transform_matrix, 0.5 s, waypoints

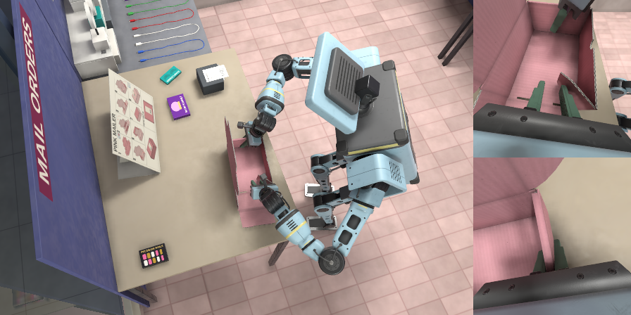R 545 -42 24, 45 7 -89, 19 -98 2, 9. L 478 163 51, 26 -67 -70, -97 -19 -17, 29. Base. Camera 600 803 1682, -2 -42 -91, -100 -2 3
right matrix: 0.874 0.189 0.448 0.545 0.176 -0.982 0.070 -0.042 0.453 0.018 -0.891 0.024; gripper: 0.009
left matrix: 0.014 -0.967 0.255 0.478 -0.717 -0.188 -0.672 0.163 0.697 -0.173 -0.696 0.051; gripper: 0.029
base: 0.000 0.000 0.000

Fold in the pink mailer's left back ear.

right matrix: 0.870 0.191 0.455 0.545 0.185 -0.981 0.059 -0.042 0.458 0.033 -0.889 0.024; gripper: 0.005
left matrix: 0.090 -0.981 0.172 0.494 -0.590 -0.192 -0.784 0.292 0.802 -0.031 -0.596 0.052; gripper: 0.077
